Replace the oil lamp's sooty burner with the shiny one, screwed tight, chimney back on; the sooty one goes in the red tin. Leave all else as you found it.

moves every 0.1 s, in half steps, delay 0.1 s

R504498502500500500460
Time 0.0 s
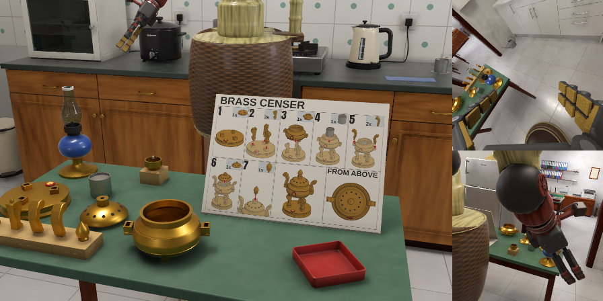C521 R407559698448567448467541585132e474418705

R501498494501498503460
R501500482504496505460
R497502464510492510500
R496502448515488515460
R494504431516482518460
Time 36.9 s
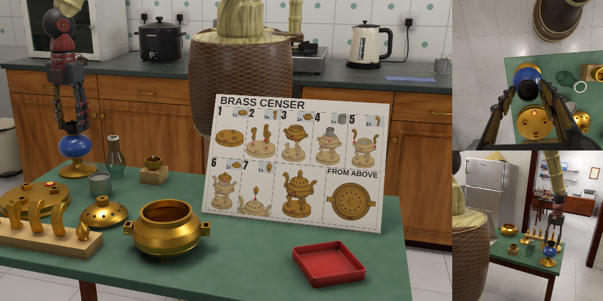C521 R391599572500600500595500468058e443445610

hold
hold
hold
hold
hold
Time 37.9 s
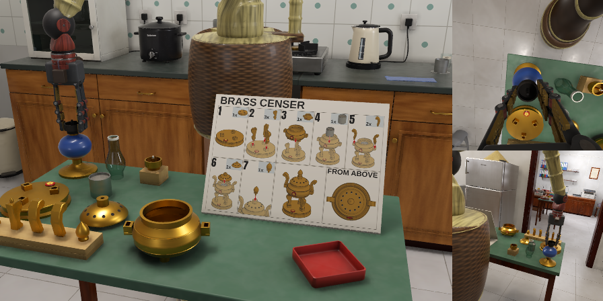C521 R392599572500600500600500507046e443445610

R502494501500394500500
R501494503498394499500
R501492503498396499500
R501492503500396500500
R502492501500394500500
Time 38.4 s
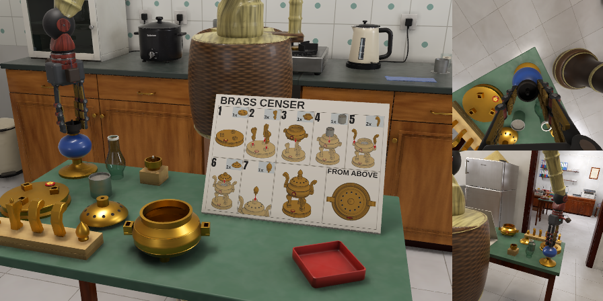C521 R392598572500600500552500585046e443444610

R504494502500394500500
R503496504498396499500
R503496504498402499500
R503496504500436500500
hold
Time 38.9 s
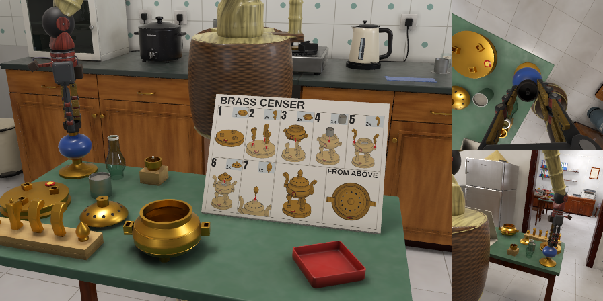C521 R391598572500600500465500594046e443444611

hold
hold
R502492501
R502486501
R502482501
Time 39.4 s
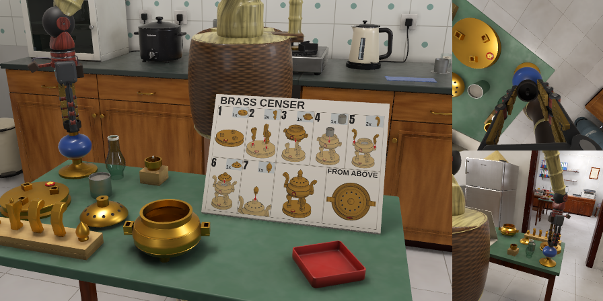C521 R391597572500600500461500592046e444443611

R504480502
R504470502
R504456502
R504434500
R512420495496498503500
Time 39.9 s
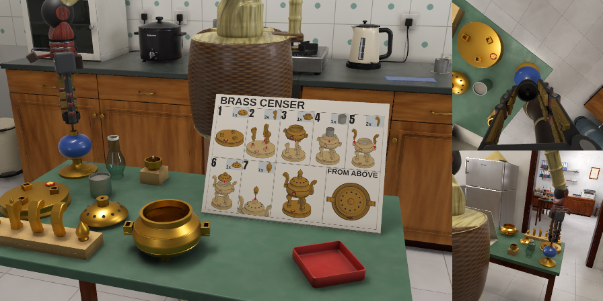C521 R392588572500600500461500592046e447437613

R535424473493496512500
R564442453489492521500
R584468437487490529500
R588486434484490530500
R581496439484490525500
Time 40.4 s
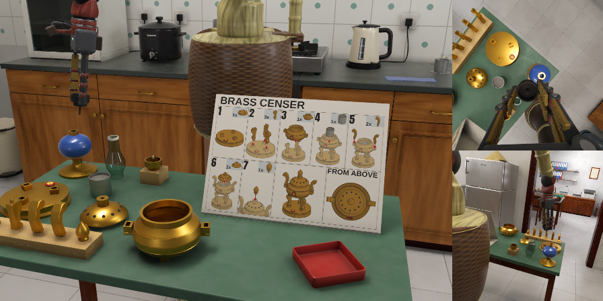C521 R408576560480597490455500589046e466424613

R570496447484490521500e553500474
R566498449485490519500
R569498449487492520500
R574496447487492520500
R583494443486488522500
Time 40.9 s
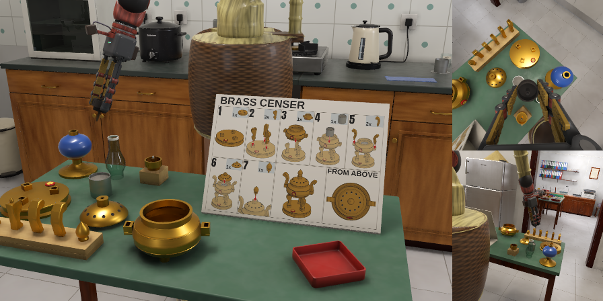C521 R426576545464590476448502585046e486429616

R588496434484486521500
R590496430484486521500
R590496430485486519500e555550496
R590496430486484517500e540528472
R591498429487484516500e535520457
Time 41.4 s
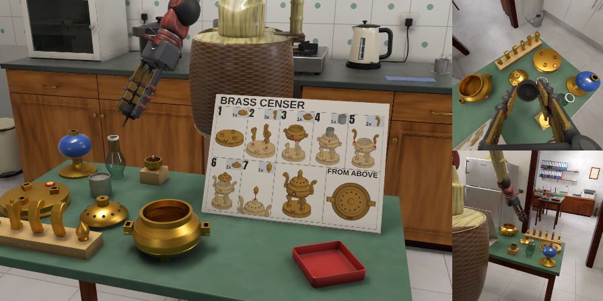C521 R449575527452578460437501578046e503442621

R592498431488482514500e533520452
R591494429487482511500e529518450
R591494429489480508500e530518448
R590498430492480507500e531524451
R591500433493480505500
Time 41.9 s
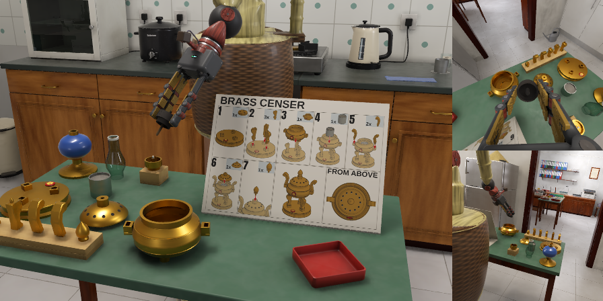C521 R474575508452569446425501566046e513445612

R590500430494480503500
R590500430496482503500
R590502430499482502500
R590506430500482500500
R589506432501482498500
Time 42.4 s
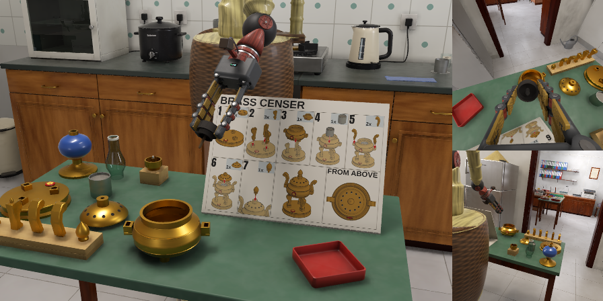C521 R499576489460567437416500554046e521450602

R589508432504482497500
R587510431506484497500
R587512431509484496500
R589514432510484494500
R588514434510484494500
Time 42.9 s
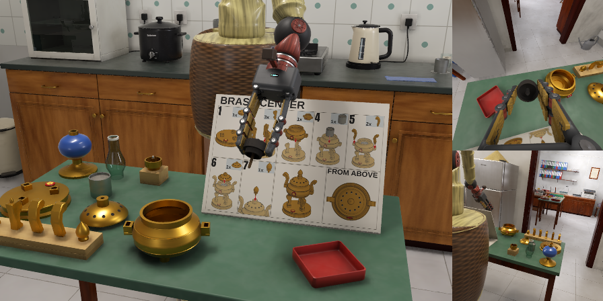C521 R523580471470572437409499541046e530454588

R588516434513486493500
R588520434513486493500
R588524434515486492500
R577538442514488492500
R567554452511490492500
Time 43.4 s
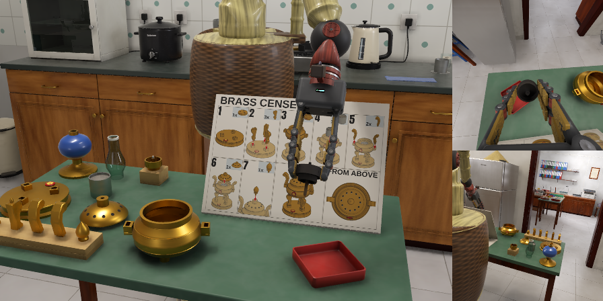C521 R546587453481581444405499530046e540460569

R547570468507492495500
R526572482505494496500
R508566493
R499556502
R495540504
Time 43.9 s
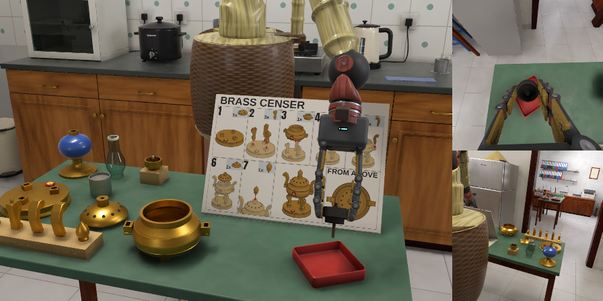C521 R554606447486584448404500526046e544476561

R495528504
R495514504
R497504505
R497496505
hold
hold
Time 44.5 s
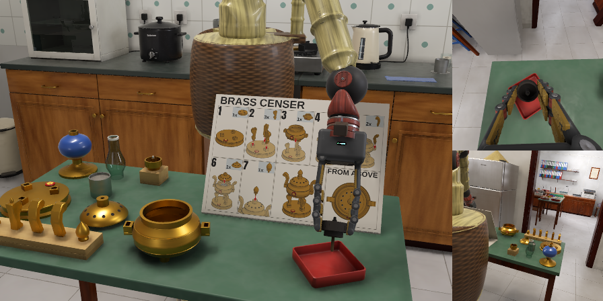C521 R554610447486584447404500526046e544480561

R494508503
R491522504
R491532504
R491532504
R494528503
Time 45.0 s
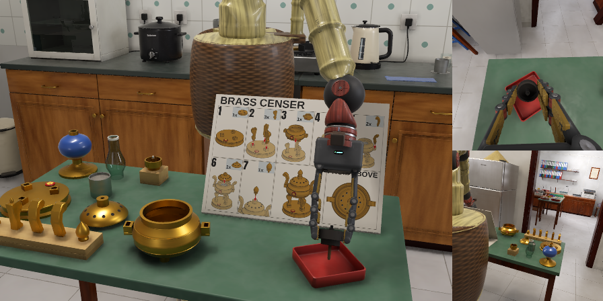C521 R553616447486584448404500526046e543485560

R494528506
R498520504
R499514506500500500512
R499506506
hold
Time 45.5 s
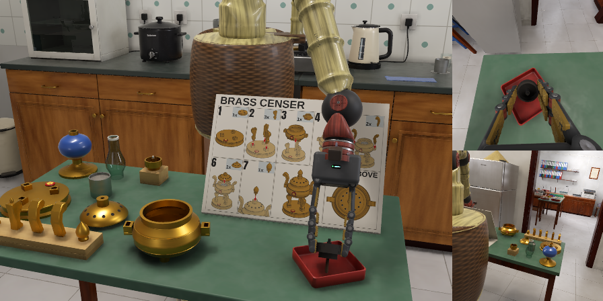C521 R552622447486584448404500526046e543490559

hold
hold
hold
hold
hold
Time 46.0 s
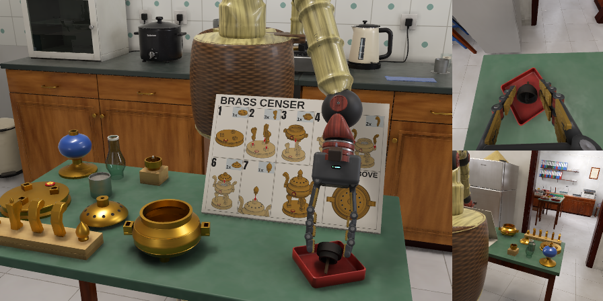C521 R552622447486584448404500526058e543491559

hold
hold
hold
hold
hold
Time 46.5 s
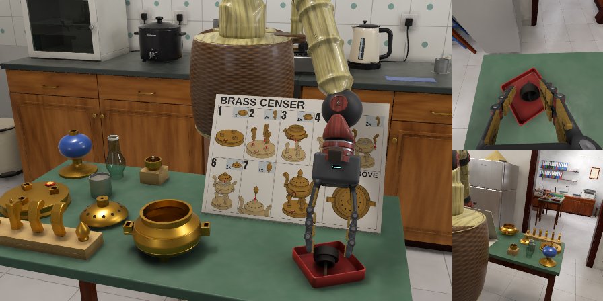C521 R552622447486584448404500526058e543491559

hold
hold
hold
R499480506
R498460508
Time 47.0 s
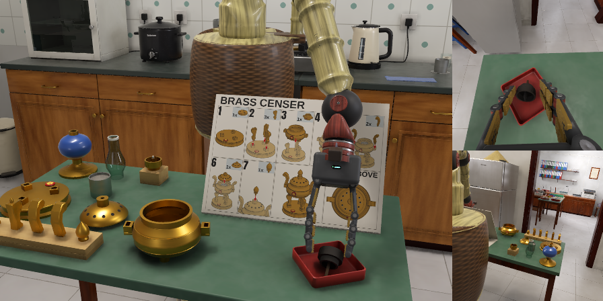C521 R552622447486584448404500526058e543490559

R500432509
R498418512
R494400515497502501500
R489390521496502503500
R481386531494504503500
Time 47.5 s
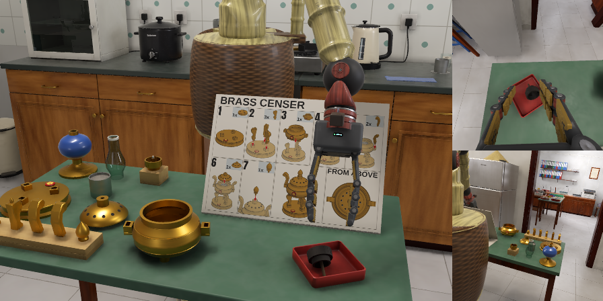C521 R552600449485583446404500527058e543471564

R471392537491506504512
R457406550487508507500
R447416556485510508500
R438432564482512508500
R431446569479514509500
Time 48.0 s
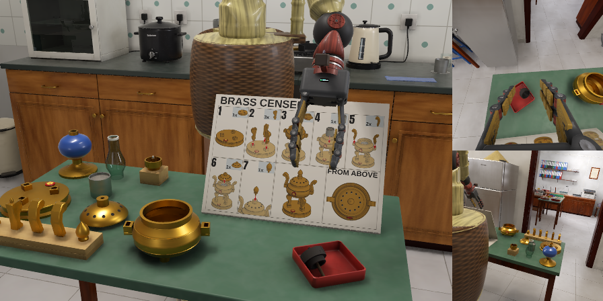C521 R543578459479576438405500532062e539454576

R425458575482516508500
R423462579485518508500
R419466581489518503500
R419472583495520502500
R417476582499520497500
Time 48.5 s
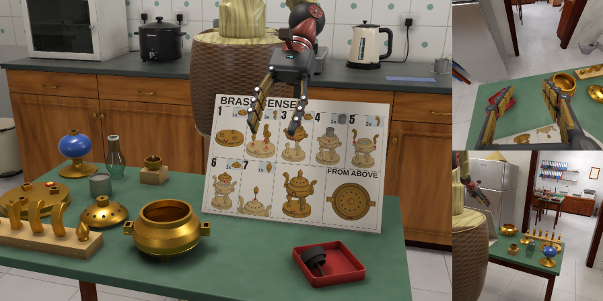C521 R522568481466565433411501546070e531444598

R416482584505522496500
R417486587511522492500
R417490587516522488500
R417496587519522485500
R417500587522524485500
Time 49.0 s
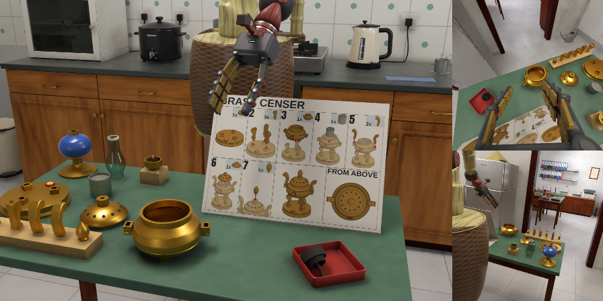C521 R501565502461574446421503562070e522432608

R418504588524524481500
R418510588523524478500
R418514588523524478500
R418516588521526477500
R420520584522526476500
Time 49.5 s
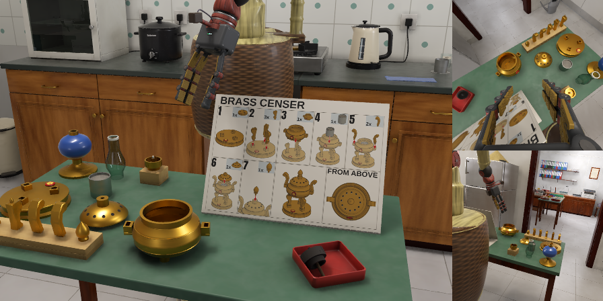C521 R481568524468589469436503577070e510420607

R423524583521524475500
R427528581519524474500
R428530579519524474500
R432538575519524474500
R436546572517524473500
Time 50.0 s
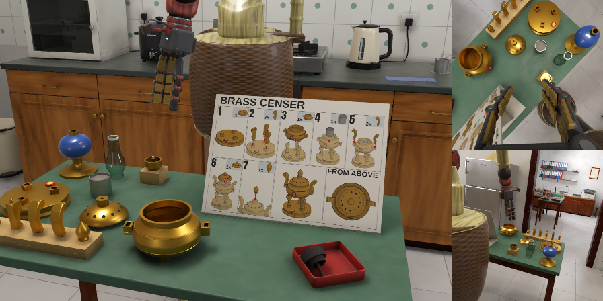C521 R463574541484598488453503588070e496416602

R445562564514520478500
R458574548510516482500
R475582534508510489500
R487578520505506496500
R497566510
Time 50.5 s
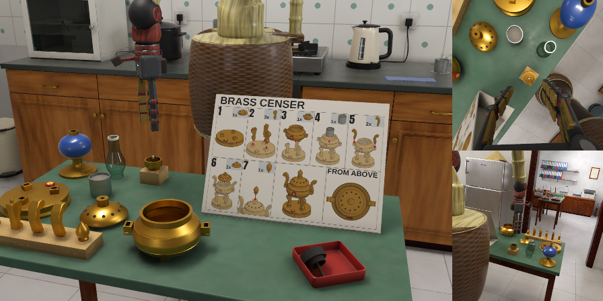C521 R451595554500600500467500594070e474430593

R502554505500500500500
R504538502
R501528503
R501514503
hold
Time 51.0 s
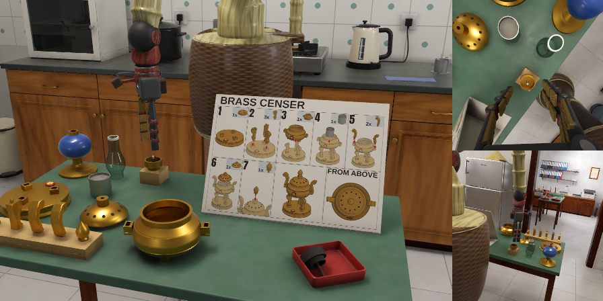C521 R451606555500600501467500594070e471438588

hold
hold
hold
R502512501
R502526501
R503538504
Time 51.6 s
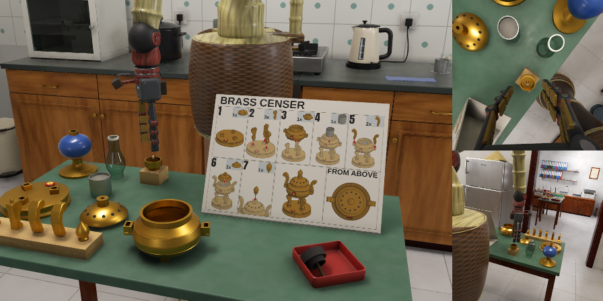C521 R451607555500600500467500594070e470441587

R502538501
R503538504
R502534501
R503526504
R502518501
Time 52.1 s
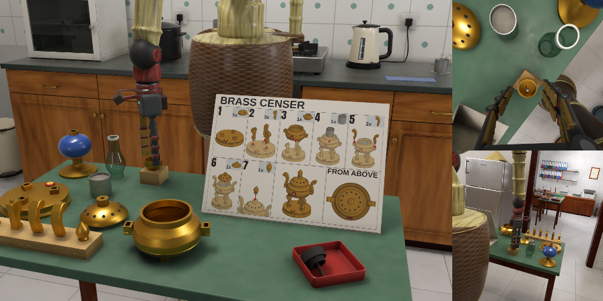C521 R451618555500600501467500594070e468449583

hold
hold
hold
R503498504499500502468
hold
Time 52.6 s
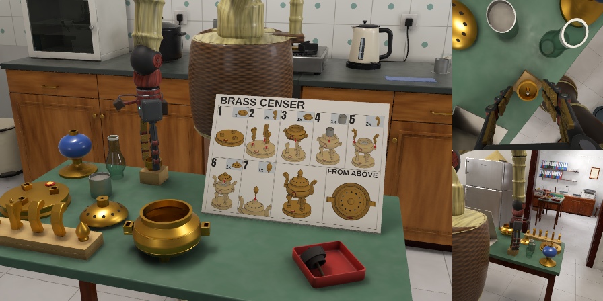C521 R451620555500600500467500594070e467450582

hold
hold
hold
hold
hold
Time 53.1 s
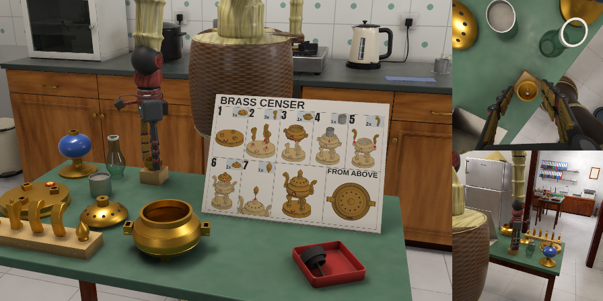C521 R451620555499600500467500594061e468450582

hold
hold
hold
R502494501
R502482501
